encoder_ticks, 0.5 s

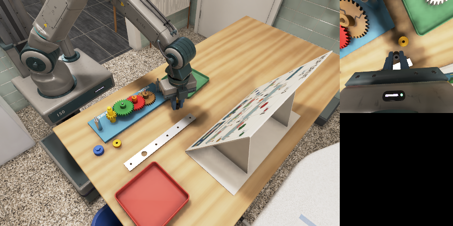R joints -45 36 -34 89 23 62 32, 572 216 38, 0 1 -100, 45 89 1, 16. Torso joints 421. Base. Camera 885 -178 617, -41 47 -78, 74 68 1
1534,2463,1664,3058,2310,2750,2413,16,421,0,0,2048

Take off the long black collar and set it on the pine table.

1538,2477,1674,3072,2319,2722,2408,0,421,0,0,2048
